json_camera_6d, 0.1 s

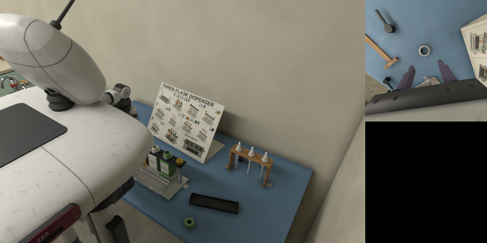R -288 42 1295, 0 84 55, 86 -29 43, 58. Base. Camera 852, -1 -83 -56
{"arm": {"position": [-0.288, 0.042, 1.295], "rotation": [-0.517, -0.468, 0.716, 0.856, -0.287, 0.430], "gripper": 0.058}, "base": [0.000, 0.000, 0.000]}

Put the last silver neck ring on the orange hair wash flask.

{"arm": {"position": [-0.297, 0.074, 1.332], "rotation": [-0.571, -0.451, 0.686, 0.821, -0.323, 0.471], "gripper": 0.058}, "base": [0.000, 0.000, 0.000]}
